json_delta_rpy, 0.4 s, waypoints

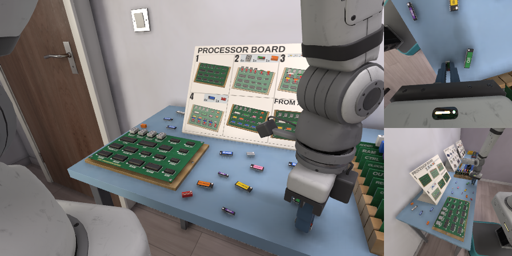R 260 -343 22, 0 0 -100, 84 -54 0, 9. Base. Camera -12 -221 324, 88 20 -44, 19 -98 -6

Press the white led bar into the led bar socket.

{"arm": {"position": {"x": 38.7, "y": 45.7, "z": 33.8}, "rotation": {"roll": 0.3, "pitch": 0.3, "yaw": 0.1}, "grip": 0.00}}
